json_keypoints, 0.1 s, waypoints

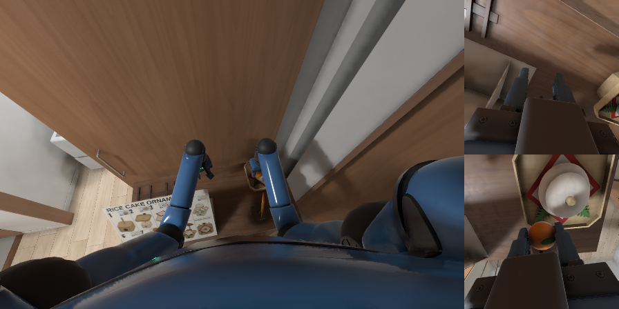R 438 -196 191, 0 0 -100, 11 -99 0, 40. L 480 70 182, 0 0 -100, 30 -95 0, 40. Base. Camera 98 -11 956, 52 -8 -85, -16 -99 0
{"right": {"points": [437.8, -196.2, 311.0, 434.6, -165.7, 191.1, 441.2, -225.7, 190.9]}, "left": {"points": [479.8, 70.9, 301.9, 489.0, 41.8, 182.0, 471.1, 99.1, 181.7]}, "base": [0.0, 0.0, 0.000]}

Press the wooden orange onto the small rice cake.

{"right": {"points": [472.5, -232.6, 326.0, 476.6, -206.8, 206.2, 468.6, -256.5, 205.8]}, "left": {"points": [479.5, 70.3, 302.3, 488.6, 41.2, 182.4, 470.8, 98.5, 182.2]}, "base": [-0.4, 0.3, 0.001]}
